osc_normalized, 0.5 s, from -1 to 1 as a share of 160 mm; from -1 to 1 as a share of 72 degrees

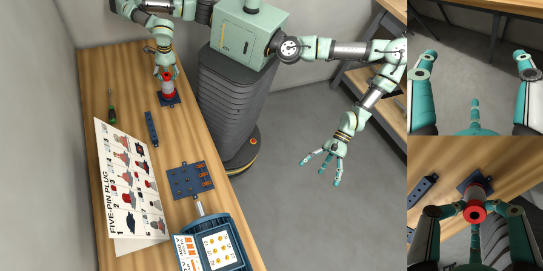R 334 -207 149, 0 -1 -100, -97 25 -1, 36, tips 0 -27 145, 22 12 145, -22 14 145. L 296 575 68, 76 3 -65, 24 -94 24, 142, tips 0 82 147, 71 -41 147, -71 -41 147. Base. Camera 965 411 992, -47 -28 -84, -59 80 6

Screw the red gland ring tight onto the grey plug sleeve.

[0.003, 0.007, 0.001, 0.003, -0.002, -0.821, 0.70, 0.000, 0.000, 0.000, 0.000, 0.000, 0.000, -0.006, -0.003, 0.005, 0.000, 0.000, 0.000, 0.000, 0.000, 0.000, -1.00, 0.000, 0.000, 0.000, 0.000, 0.000, 0.000, 0.000, 0.000, 0.000, 0.000, 0.000, 0.000]
